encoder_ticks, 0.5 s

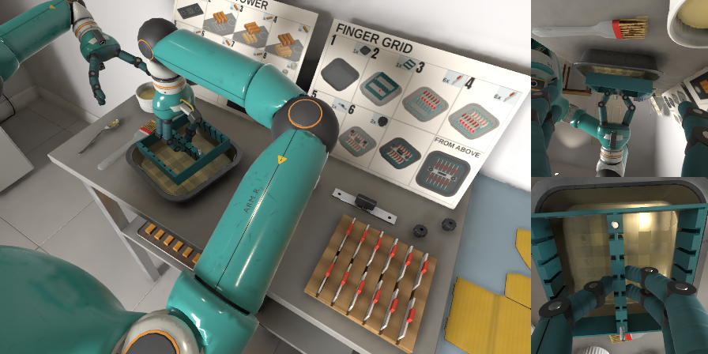R joints 134 47 -80 90 108 -92 -80, 509 -20 83, 0 1 -100, -89 45 0, 7, tips 0 -13 145, 12 11 146, -12 12 147. L joints 119 50 -84 28 -21 112 -7, 604 164 123, -41 -77 -49, 90 -44 -5, 126, tips 0 75 146, 12 -73 146, -12 -73 146. Torso joints 340. Camera 68 -328 594, 61 15 -78, 29 -96 4
3571,2578,1136,3077,3277,1002,1138,7,0,-13,145,12,11,146,-12,12,147,3404,2622,1092,2371,1809,3319,1971,126,0,75,146,12,-73,146,-12,-73,146,340

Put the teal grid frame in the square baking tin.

3529,2581,1134,3099,3256,1040,1155,0,0,7,135,12,-4,139,-12,-5,140,3404,2623,1092,2372,1809,3319,1971,126,0,75,146,12,-73,146,-12,-73,146,340
